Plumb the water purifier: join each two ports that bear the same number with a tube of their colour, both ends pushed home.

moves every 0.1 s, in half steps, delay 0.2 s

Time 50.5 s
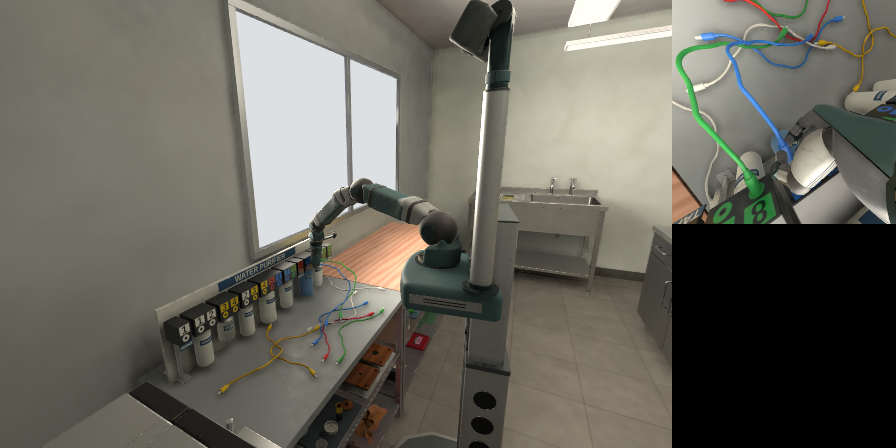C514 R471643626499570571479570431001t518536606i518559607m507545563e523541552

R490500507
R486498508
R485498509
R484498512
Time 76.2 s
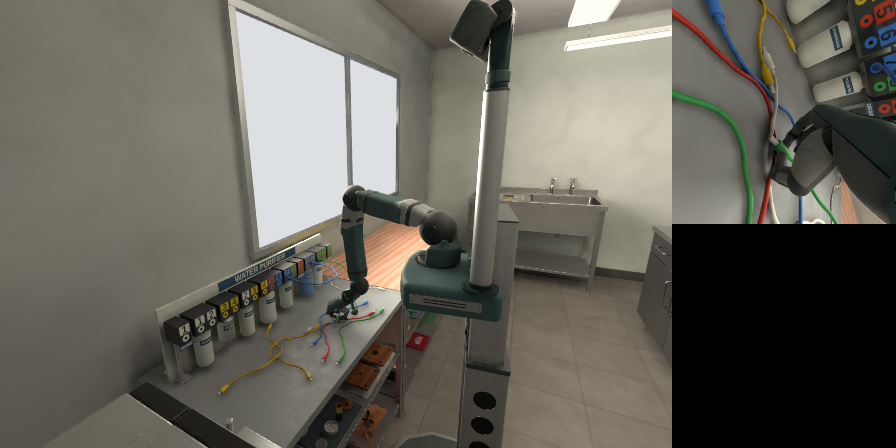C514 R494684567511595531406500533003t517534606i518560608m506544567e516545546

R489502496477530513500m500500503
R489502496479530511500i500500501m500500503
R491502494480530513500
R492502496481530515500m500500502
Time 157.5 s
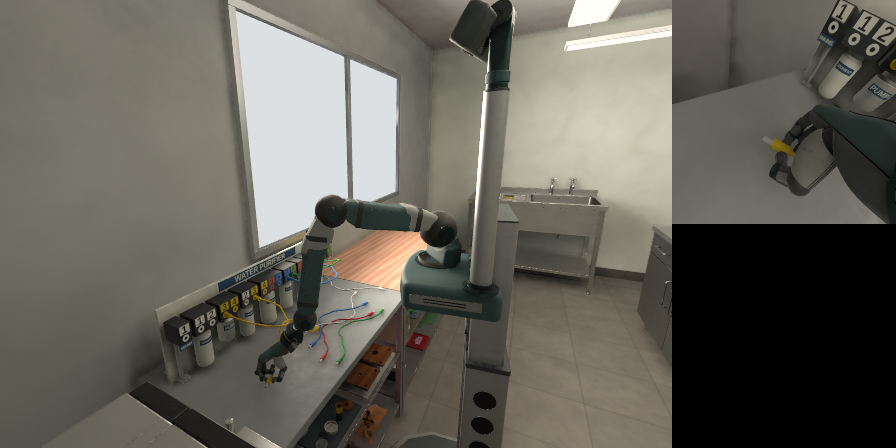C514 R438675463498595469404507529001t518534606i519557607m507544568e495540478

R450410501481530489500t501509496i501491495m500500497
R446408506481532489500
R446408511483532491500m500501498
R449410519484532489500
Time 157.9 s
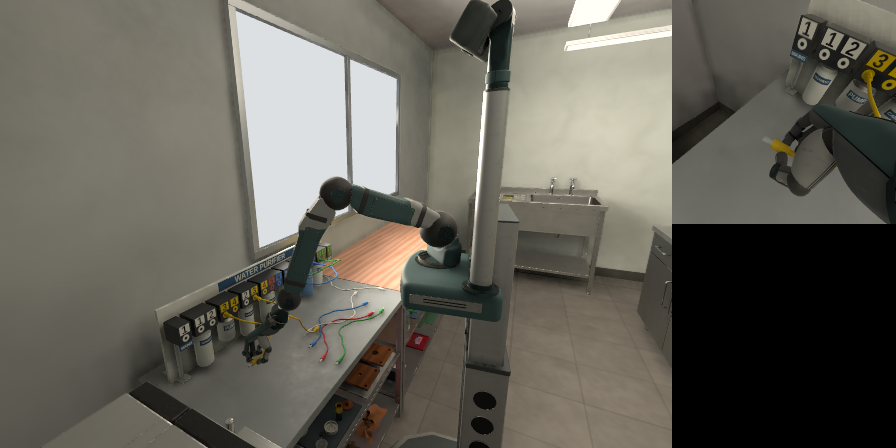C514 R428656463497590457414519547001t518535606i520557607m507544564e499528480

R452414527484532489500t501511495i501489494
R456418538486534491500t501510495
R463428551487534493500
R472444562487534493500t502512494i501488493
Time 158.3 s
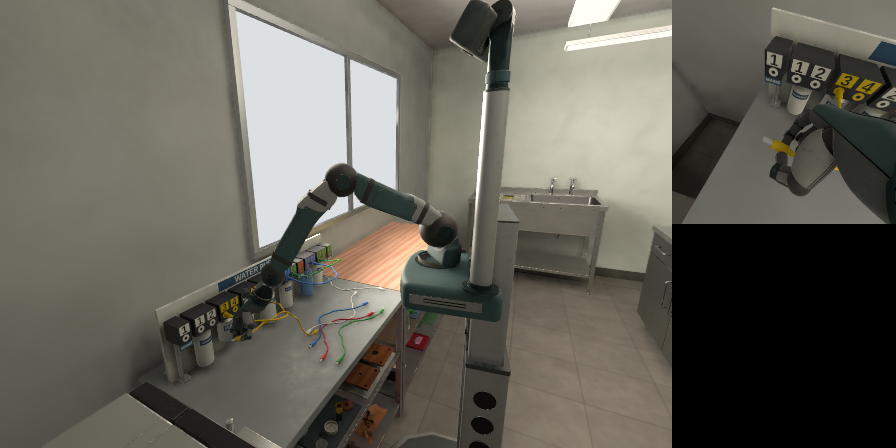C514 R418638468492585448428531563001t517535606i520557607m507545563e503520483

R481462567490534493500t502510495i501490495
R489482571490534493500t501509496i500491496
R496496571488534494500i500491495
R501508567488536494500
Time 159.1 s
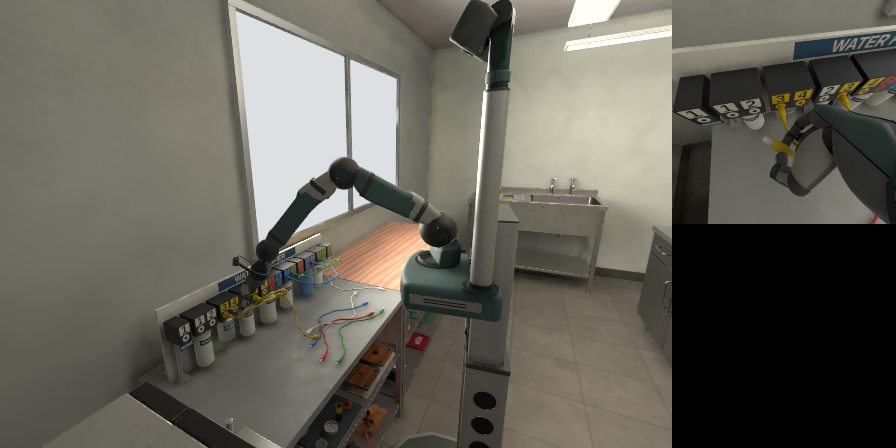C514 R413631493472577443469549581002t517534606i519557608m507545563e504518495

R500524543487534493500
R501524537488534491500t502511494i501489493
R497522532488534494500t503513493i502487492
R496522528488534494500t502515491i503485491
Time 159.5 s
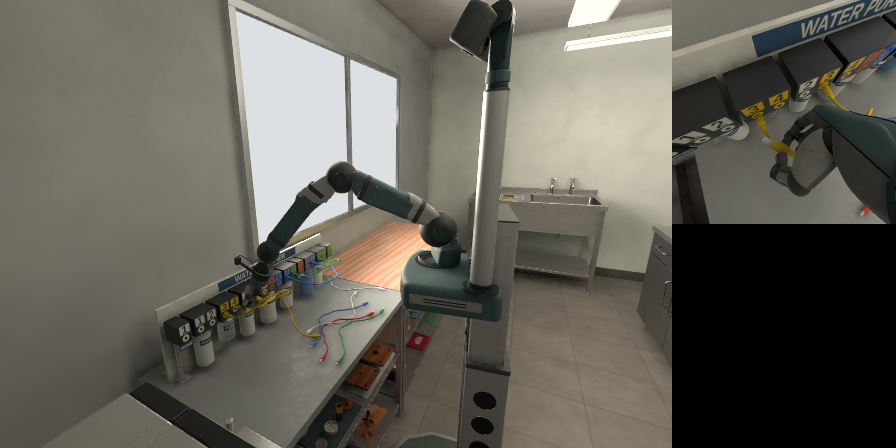C514 R412636501462574444492557581001t517534606i518557607m507545563e502522498

R495520526488534494500t502517490i503484490
R495518524490534493500t502519489i504482489
R493516520490534493500t503520489i504482488
R492516516490532493500
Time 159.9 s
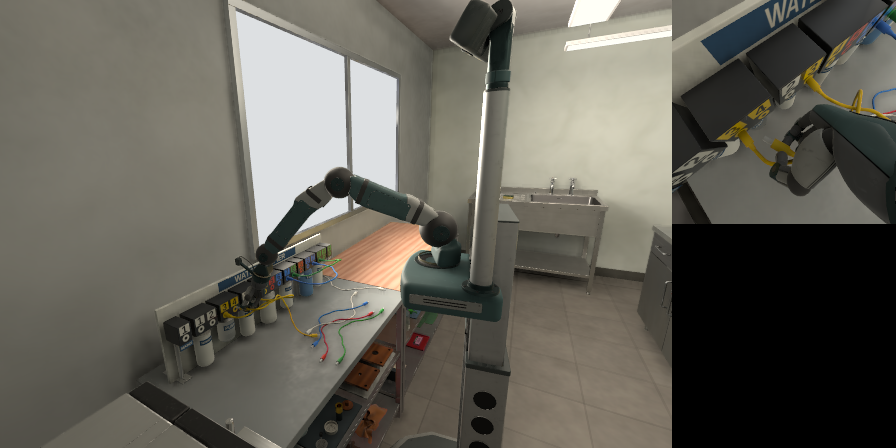C514 R411640506452571449513564576001t518535605i519557607m507545563e500526500

R491514512491530494500
R492510509494526495500t503518490i504483489
R495506506494520495500t502516491i503485490
R495504504495514496500t502512494i503488493m500501498
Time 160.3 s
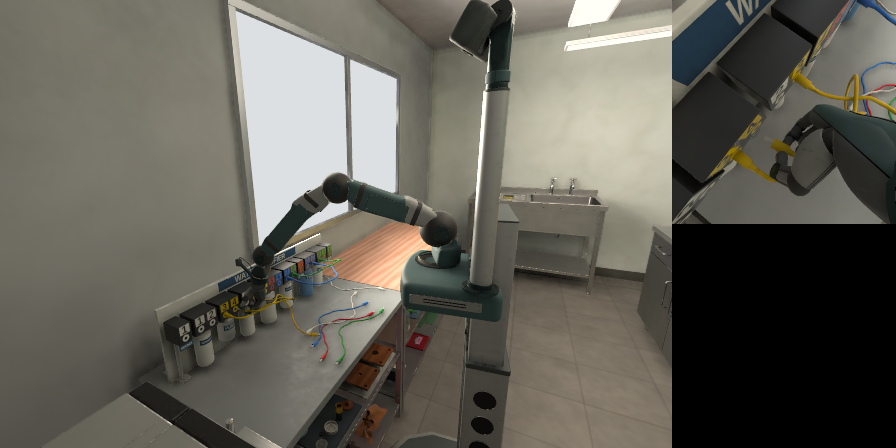C514 R409643509445570455532568566001t518535605i519557607m507545563e499530501

R497504502496510498500t501508497i502491496
Rt501508496m500500499
R498500501500502500500m500500501
hold
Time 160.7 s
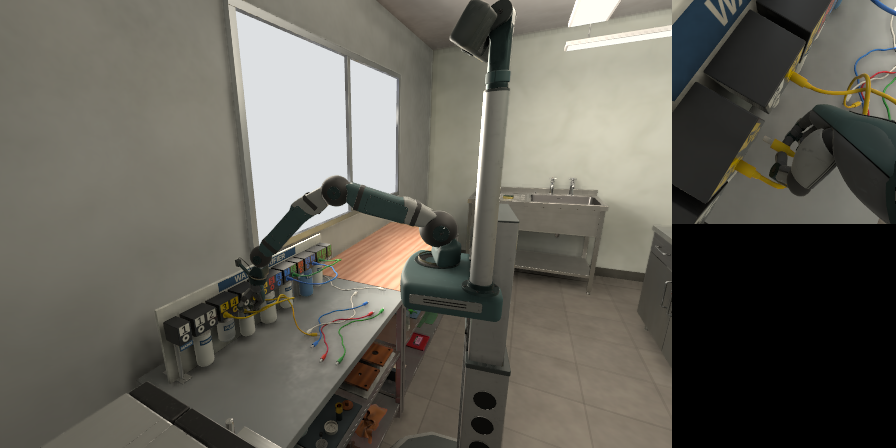C514 R408643510443570458538569562002t518534606i519557608m507546561e498532501

hold
hold
hold
hold
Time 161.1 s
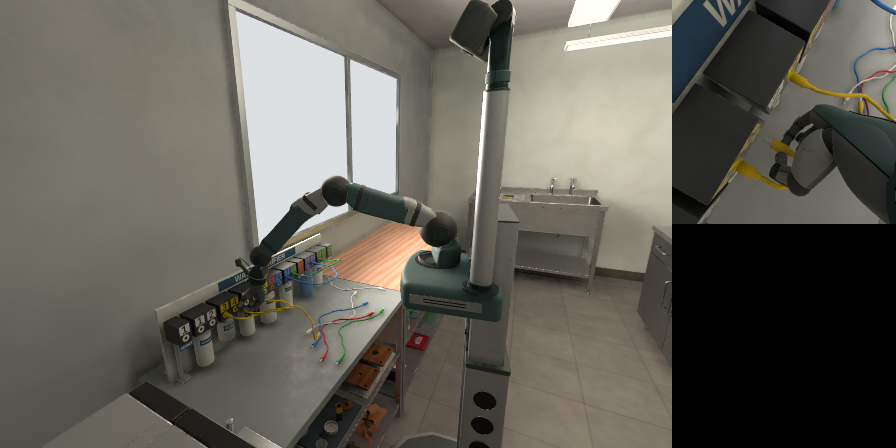C514 R408643510442570458538569562002t518534606i520557608m506546562e498532501

hold
hold
hold
hold
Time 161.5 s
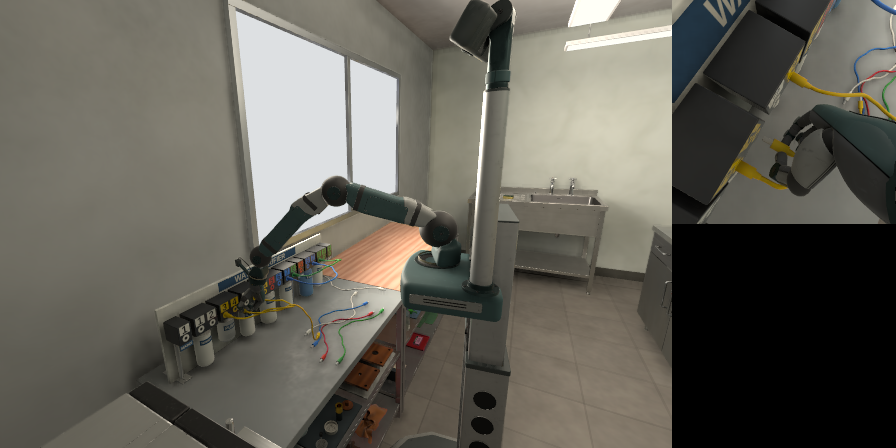C514 R408643510442570458538569562002t518534606i520557608m506546562e498532501

R496500501499502496500
R491502502498502491500
R487502503498502491500
R488502504
R489500506
R490500507
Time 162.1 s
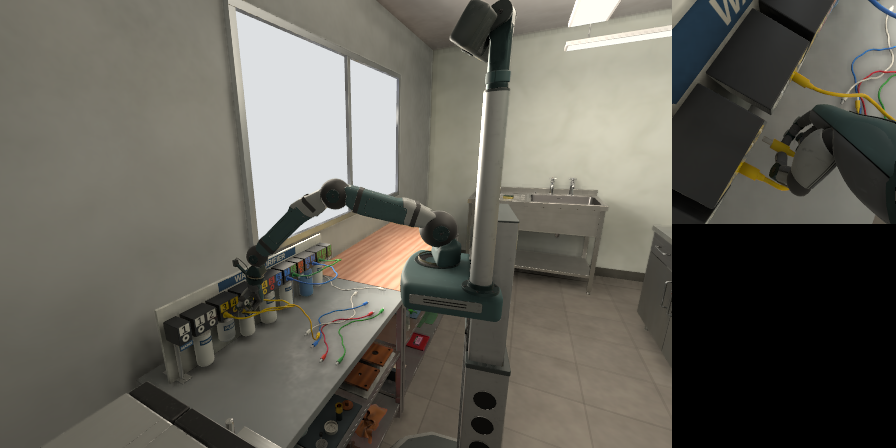C514 R407644510445572458542567561002t518534606i520557608m506546562e497536501

R489500506
R488500507
R488498507t502511495i501489493
R485496507t502513493i501487491
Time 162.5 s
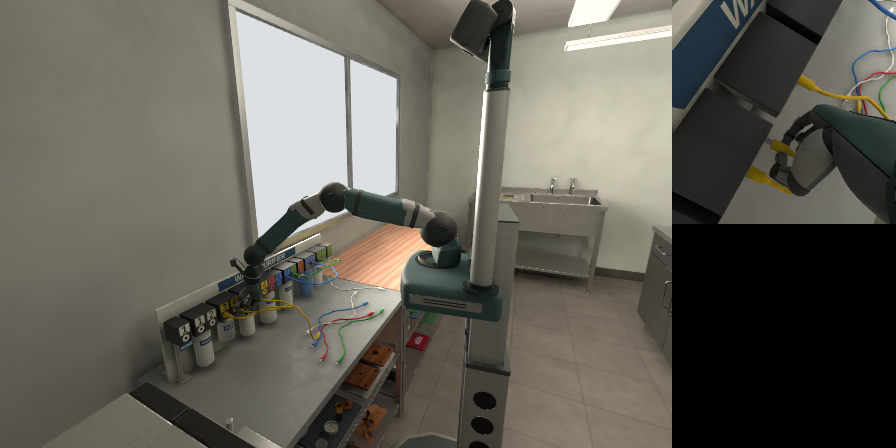C514 R405644511445572458542567561002t518534606i520557608m506546562e496538502

R483498508t503515492i502485490
R483498508t503517491i502483489
R500498500500500500500t504519489i502481487
hold
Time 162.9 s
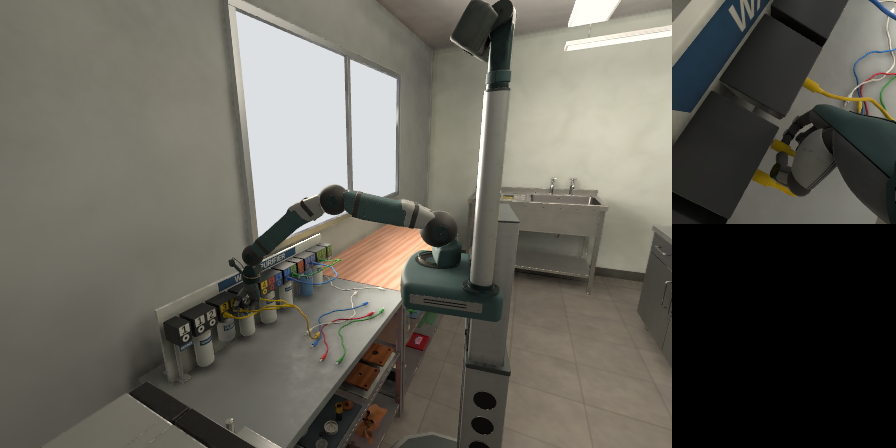C514 R403644512445573458543567561001t517535605i520557607m506546562e496540502

hold
hold
hold
hold
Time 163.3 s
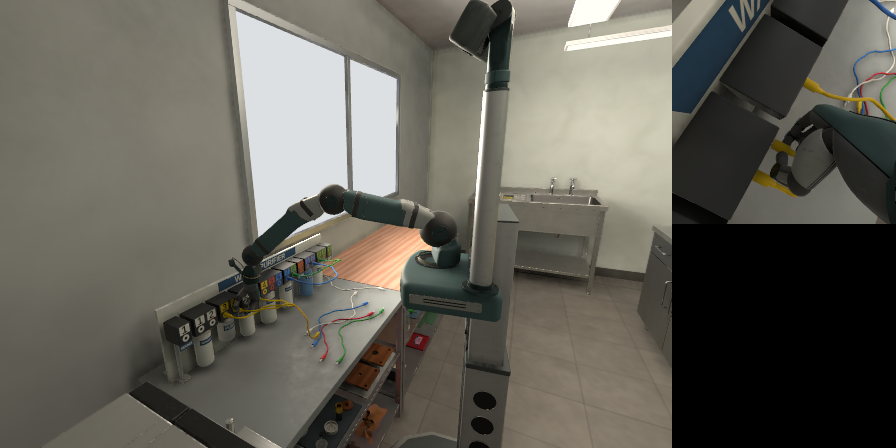C514 R404644512445573458543567560001t517535605i519557607m506546562e496539502

R496498501500500493500
R491498502496500485500
R488500504495502481500
R486500505497502482500
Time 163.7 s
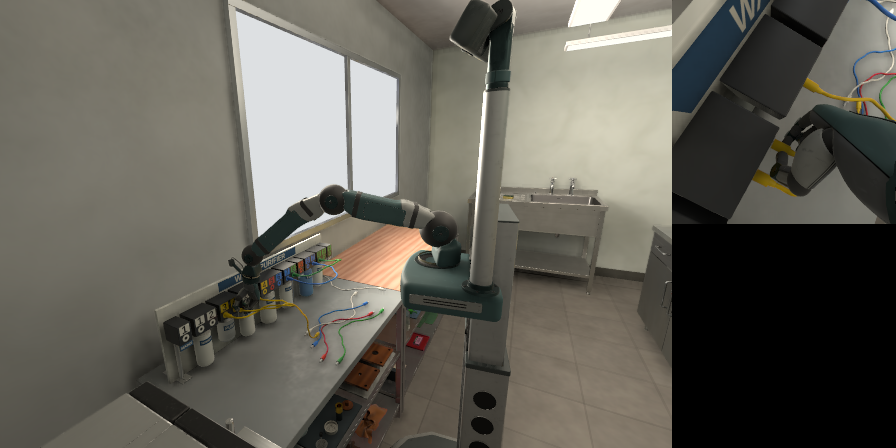C514 R404644512448574458545566560001t517535605i519557607m506546562e495542502

R482500509499500488500
R477498510
R476498511
R478496507
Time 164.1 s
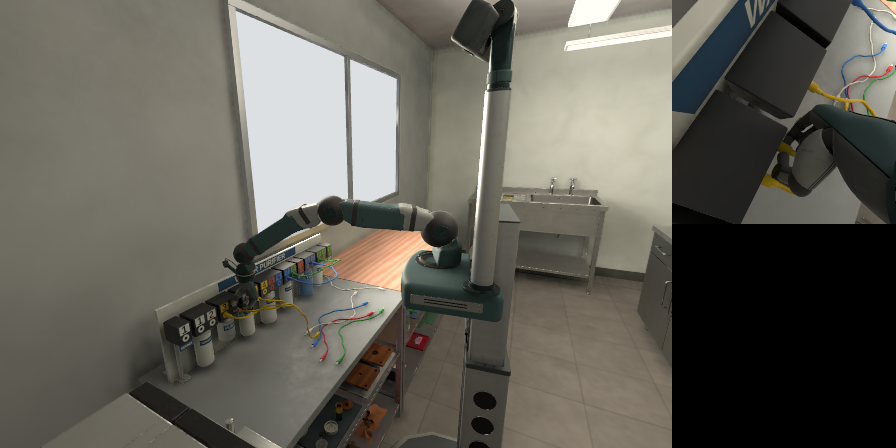C514 R403644512455578457552562558001t516536605i519557607m506546562e494549502

R480492503
R481492502
R484494502
R491494502
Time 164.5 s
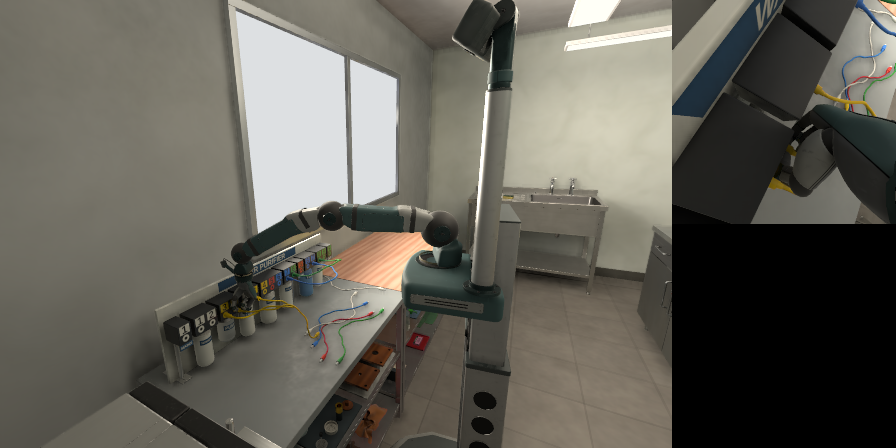C514 R402644513455579457553562558000t514537603i519558607m506546562e493553503

R497496502500498500500
R501498502
R506498501
R510498497
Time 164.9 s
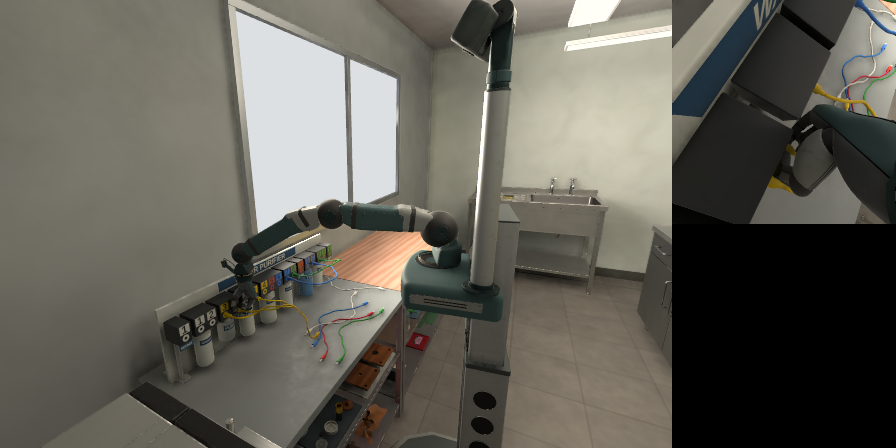C514 R402644513455578457553562558000t515537604i519558607m506546562e493550503

hold
R508500497
hold
Rt503518489
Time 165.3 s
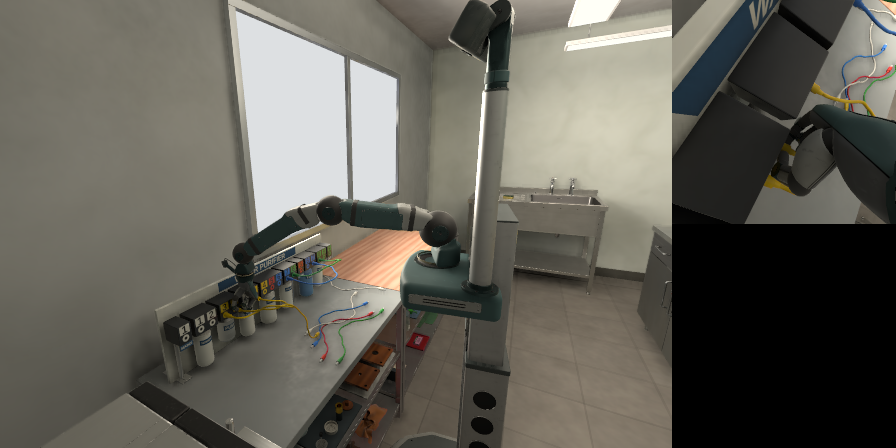C514 R403644513455578457552562558000t517536604i519557607m506546562e494548503

Rt502514492i503485491
R503500500t501505498i501494498
R501500502t500499500i500501500
Rt500496501i500503500
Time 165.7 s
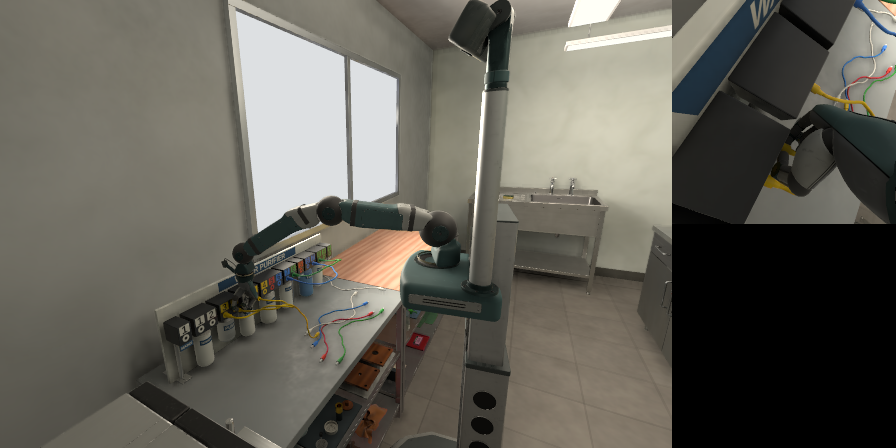C514 R403644513455578457552562559001t517536605i518557608m506546562e494548503

Rt501495501i500504499
R501500502t500491500i499510499m500499505
R502496503t500490501m500499506
R508488507t500495500m500500506
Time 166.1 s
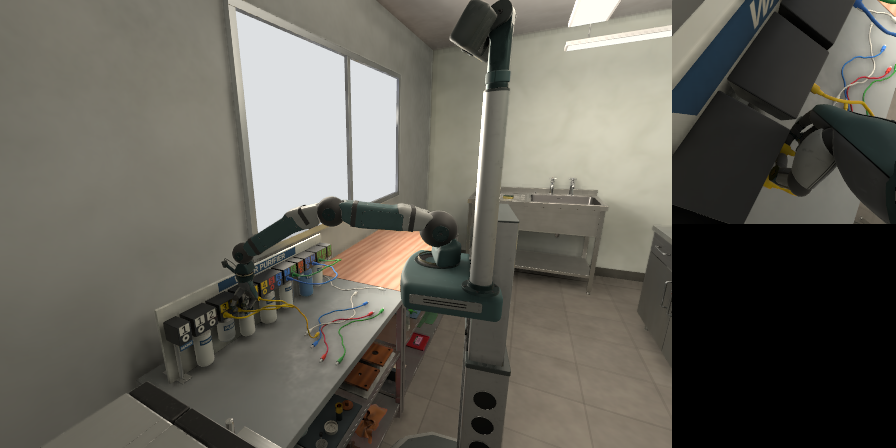C514 R403644513456578457552562559009t517530606i519563607m506545563e494549503

R514480509500502500500t500499501m500500506
R527470509i499500500m500499505
R537466509m500499504
R534464509501492502500m500499503
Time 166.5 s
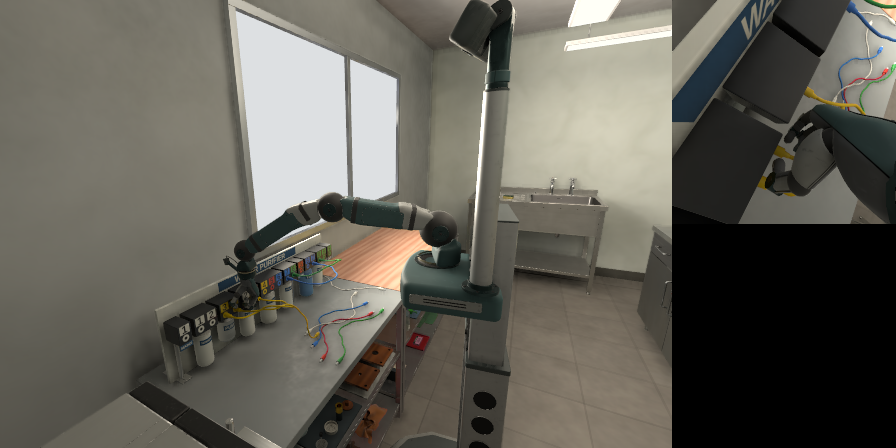C514 R406641514455578457553562558017t517525606i518569607m506544571e495542503

R527468509502480506500
R528468514504466509500
R539466521506458511500
R554464531510450513500
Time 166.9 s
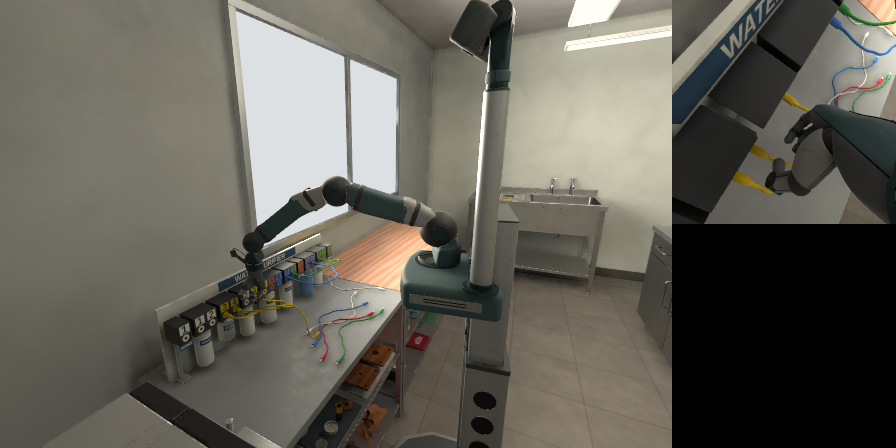C514 R412634516458577453542563565016t517525607i517569607m506543574e500529505

R566466540514444515500
R573472542517442515500
R574482541520442513500
R574494537521442511500
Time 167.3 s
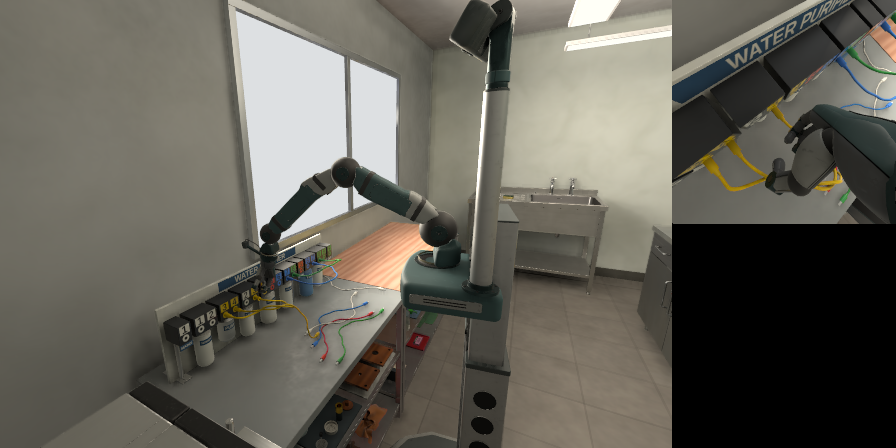C514 R425627523469578446508559581016t517525607i517569607m506543574e509514508

R571504534523442510500
R570518529526444508500
R571528526528444507500
R569542520529444505500
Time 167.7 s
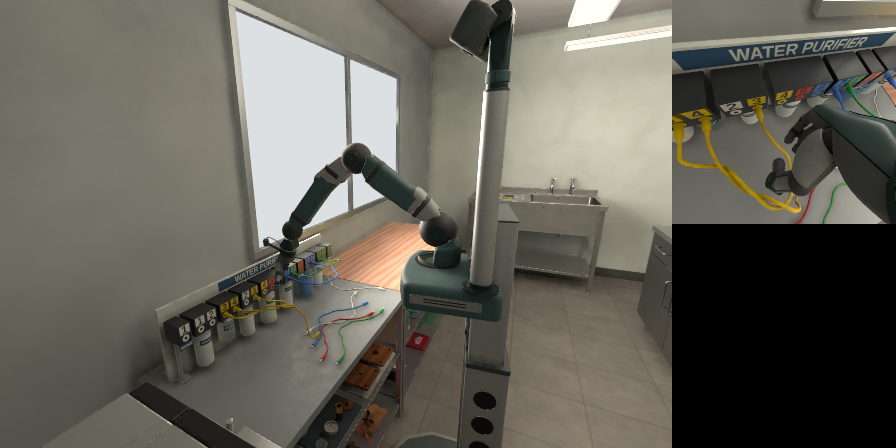C514 R441628530484585450470544585016t517525607i517569607m506543574e517506511

R568552516529446505500
R568564513531446504500
R567572509534446504500
R565580506535448503500
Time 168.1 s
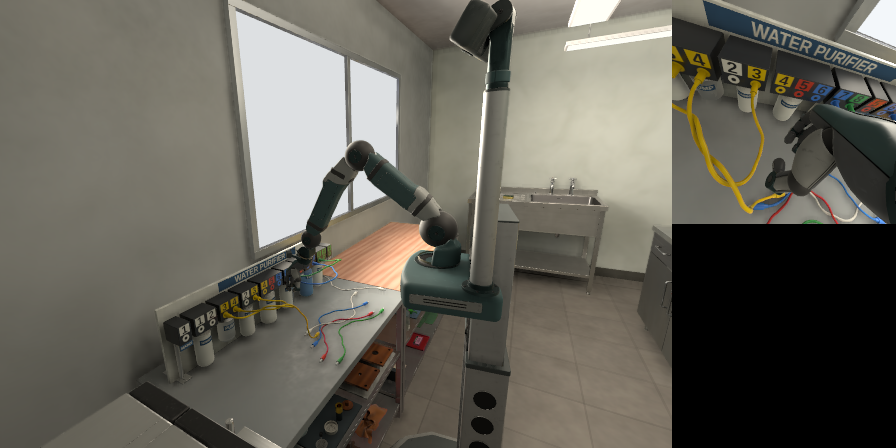C514 R455638534497594466438525574016t517525607i517569607m506543574e518506515

R559584505536448500500
R552584503536450500500
R544578499536450500500
R533562497533456500500
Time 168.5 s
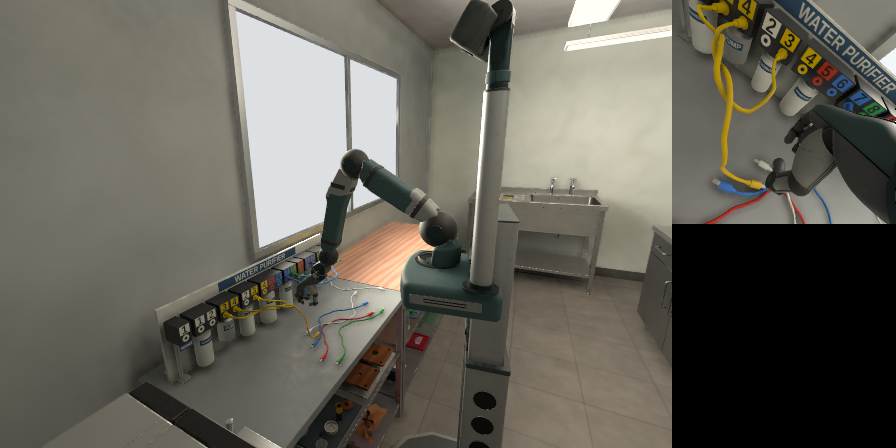C514 R467655536504599491414508551016t517525607i517569607m506543574e512516520

R520546497527464499500
R510530497520474500500
R504518499514482499500
R502508499
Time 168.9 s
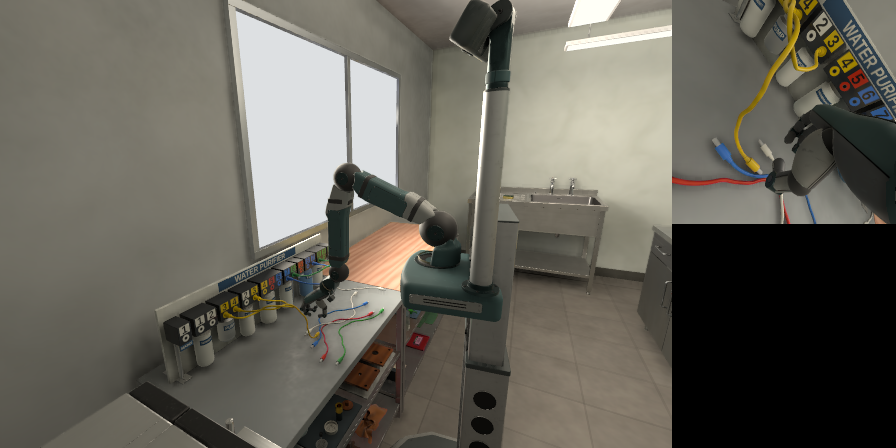C514 R472665536504599512404501527016t517525607i517569607m506543574e508525522

hold
R500500500500500500500
hold
R500504500
R500524500497504500500
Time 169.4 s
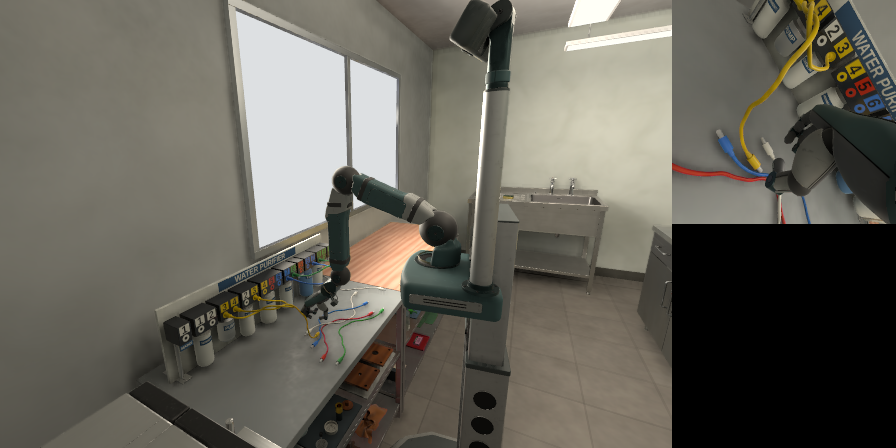C514 R473666536504599515403500523016t517525607i517569607m506543574e507526522

R500546500494508502500
R500554500494508502500
R502548499
R502528499
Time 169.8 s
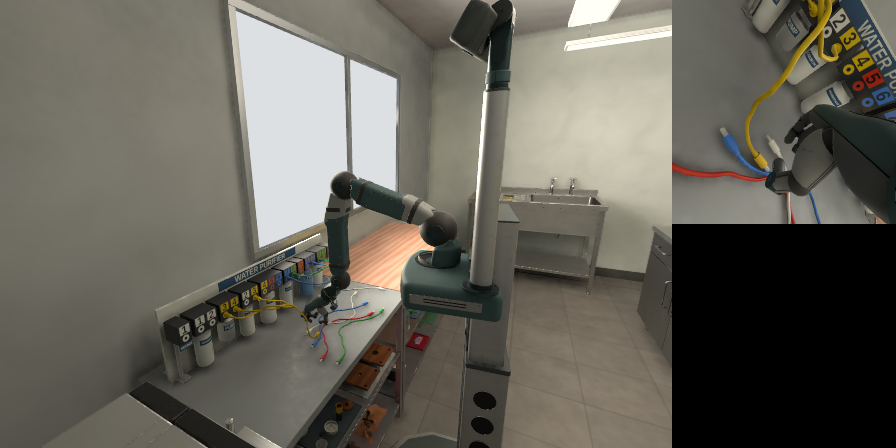C514 R472674536504599512404500527016t517525607i517569607m506543574e504533523

hold
hold
R500500500
R500502500t501504500i501496501
R500516500t501505498i501495499m500500499
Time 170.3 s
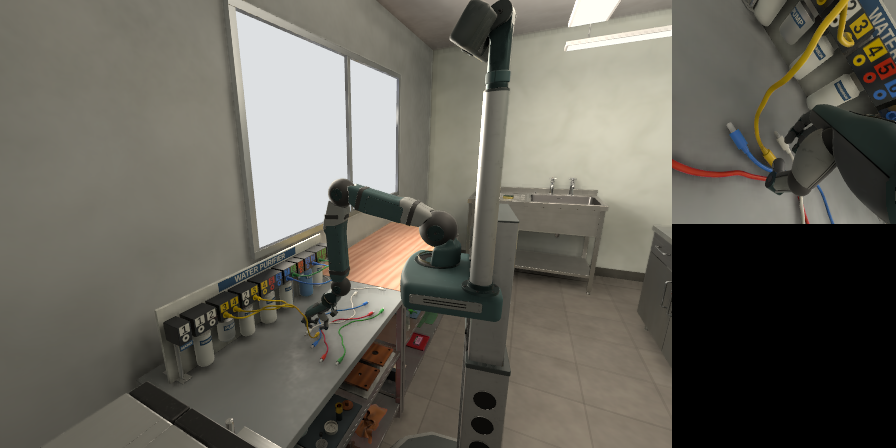C514 R473678536503599512404500528016t517525607i517569607m506543574e503537524

R500530500t500504500i500496500m499500500
R500536500t500506498i500494498m500500499
R500534500t500500501i500500501m500500501
R500526500t500503498i501495498m500500499
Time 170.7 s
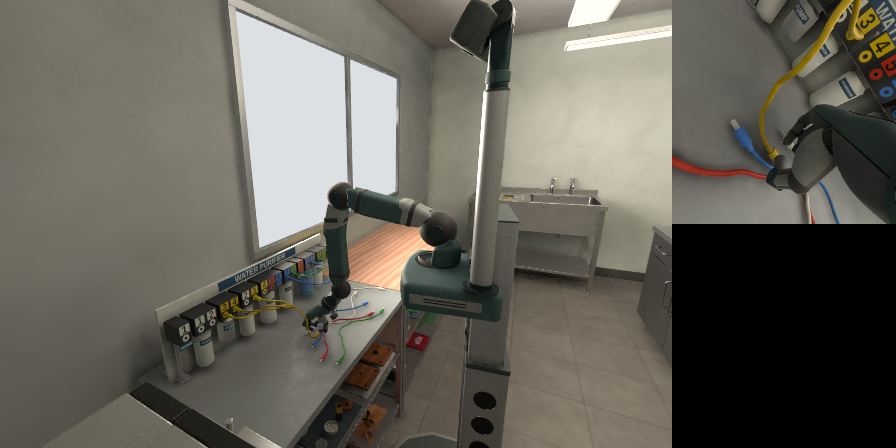C514 R473683536504599512404500528008t517530606i518564607m506543574e502542524

R500518500t500498501i500502501m500500501
hold
Rt500497501
Rt500497501
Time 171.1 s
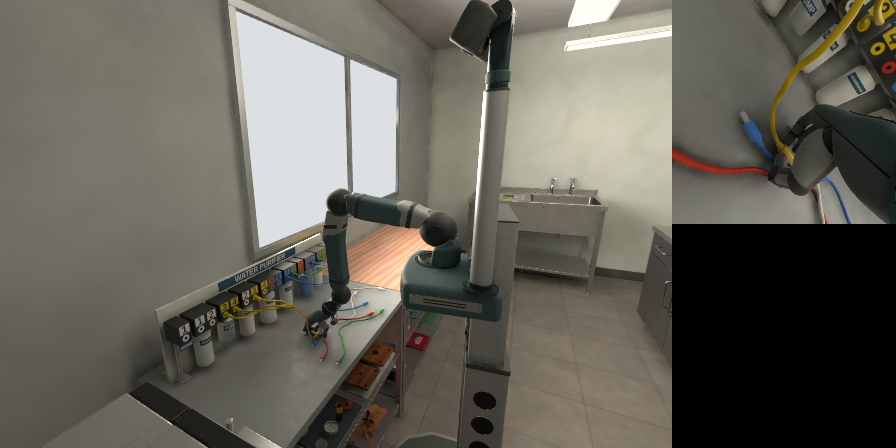C514 R473686536503599512404500528007t517531605i518563607m506543574e501546525

hold
Rt500498501
Rt500498502
Rt500502501i500497500
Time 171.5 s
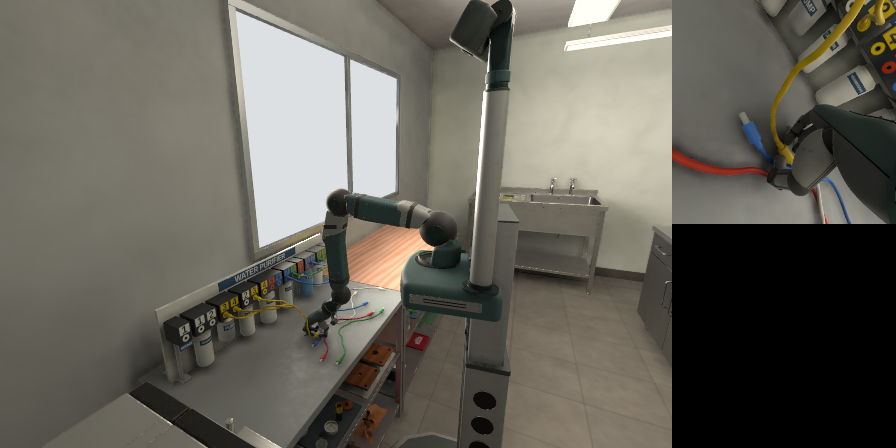C514 R473686536504599512404500528009t517529606i518564608m506543575e501546525

Rt500504499i500495498m500500499
R501502502t500503500i500498500m500501500
Rt501506497i501494497m500500498
Rt500500501i500501501m500500501
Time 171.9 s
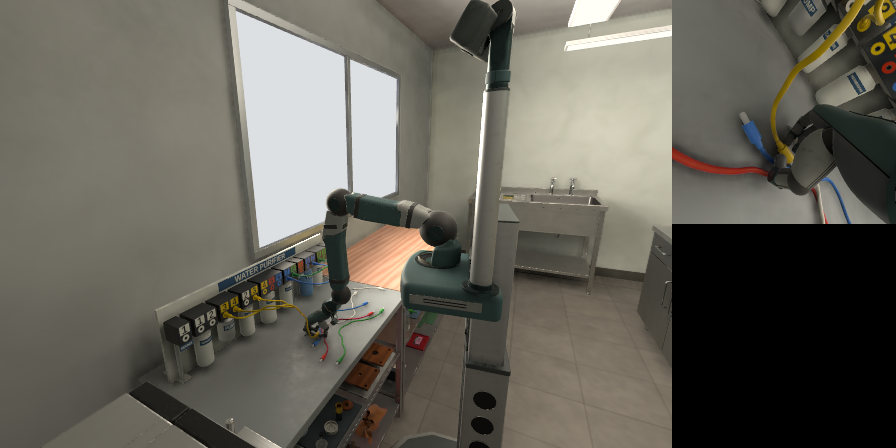C514 R473686536504599512404500528005t517532606i518561607m506543574e501546525

R500502500502496499500t500502499i500496499m500500499
R500500500506490498500t500505498i501494498m500500497
R500500500513482497500t500505499i501494498
R497500500518476497500t500503500m500500497
